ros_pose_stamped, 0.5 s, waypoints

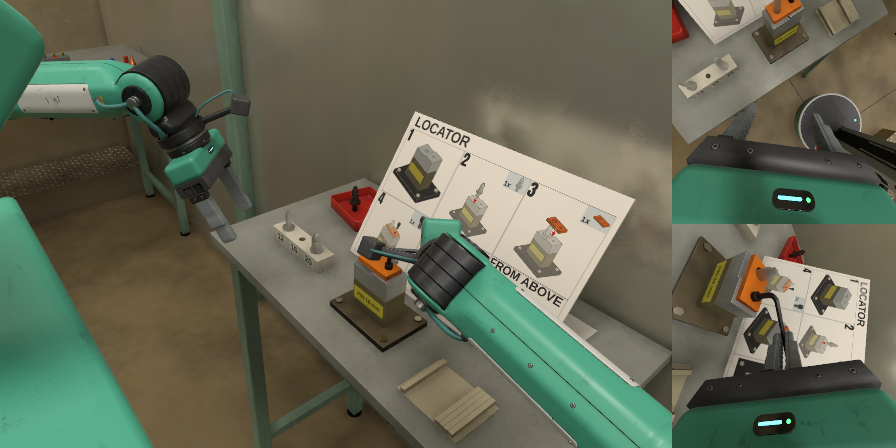R 627 89 1003, 62 62 -48, 35 34 87, 5. L 413 291 1053, 30 -30 -91, -70 -71 0, 80. Base. Camera 125 -300 1442, 54 66 -53, 78 -63 0
right_pose: {position: {x: 0.6270, y: 0.0894, z: 1.0032}, orientation: {x: 0.332, y: 0.795, z: 0.469, w: 0.195}}
right_gripper: {position: 0.0052}
left_pose: {position: {x: 0.4127, y: 0.2908, z: 1.0526}, orientation: {x: 0.904, y: -0.369, z: 0.199, w: 0.083}}
left_gripper: {position: 0.0797}
base: {forward: 0.0000, left: 0.0000, turn_left: 0.000}

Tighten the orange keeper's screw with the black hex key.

right_pose: {position: {x: 0.6033, y: 0.0782, z: 0.9973}, orientation: {x: 0.440, y: 0.746, z: 0.429, w: 0.257}}
right_gripper: {position: 0.0000}
left_pose: {position: {x: 0.4123, y: 0.2900, z: 1.0530}, orientation: {x: 0.904, y: -0.369, z: 0.199, w: 0.082}}
base: {forward: -0.0001, left: -0.0002, turn_left: 0.000}
